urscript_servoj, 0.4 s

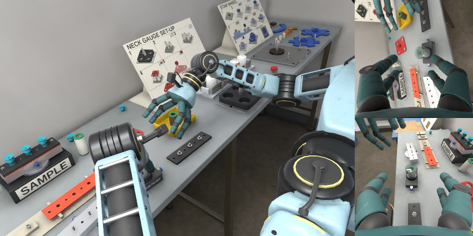R joints 54 13 -44 91 -101 70 -120, 508 106 157, 8 84 -54, 100 -10 0, 103, tips 19 -60 131, 19 60 131, -19 60 132, -19 -59 131. L joints 87 96 -76 130 -75 52 -169, 455 258 187, 54 -49 -68, -71 17 -68, 64, tips 19 40 131, 19 -40 131, -19 -40 131, -19 39 131. Torso joints 646. Base. Camera 28 540 608, 58 -60 -56, -76 -65 -9
servoj([0.9455, 0.2306, -0.7655, 1.5851, -1.7715, 1.2227, -2.0932]) # right
rq_move(19) # right
set_thumb([0.019, -0.060, 0.131]) # right
set_index([0.019, 0.060, 0.131]) # right
set_middle([-0.019, 0.060, 0.132]) # right
set_ring([-0.019, -0.059, 0.131]) # right
servoj([1.5121, 1.6745, -1.3189, 2.2625, -1.3093, 0.9039, -2.9572]) # left
rq_move(109) # left
set_thumb([0.019, 0.040, 0.131]) # left
set_index([0.019, -0.040, 0.131]) # left
set_middle([-0.019, -0.040, 0.131]) # left
set_ring([-0.019, 0.039, 0.131]) # left
set_torso([0.646])
set_base([0.000, 0.000, 0.0000])

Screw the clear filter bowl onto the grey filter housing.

servoj([0.9370, 0.2213, -0.7517, 1.5846, -1.7824, 1.2352, -2.0964]) # right
rq_move(18) # right
set_index([0.019, 0.061, 0.131]) # right
set_middle([-0.019, 0.059, 0.131]) # right
servoj([1.6294, 1.7198, -1.4447, 2.2782, -1.2770, 0.8609, -3.0059]) # left
set_ring([-0.019, 0.040, 0.131]) # left
set_base([0.000, 0.000, 0.0001])
